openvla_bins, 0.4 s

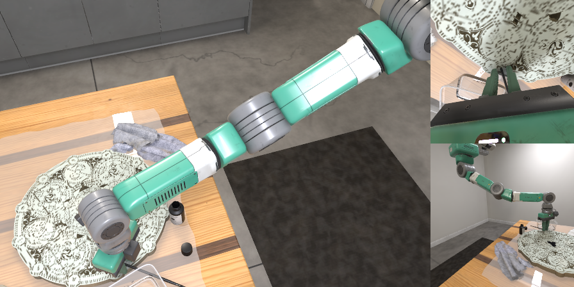R -204 271 874, -1 63 78, 32 -74 60, 19. Base. Camera 884, 1 -63 -78

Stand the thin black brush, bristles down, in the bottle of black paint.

128 128 128 128 128 128 0 128 128 128
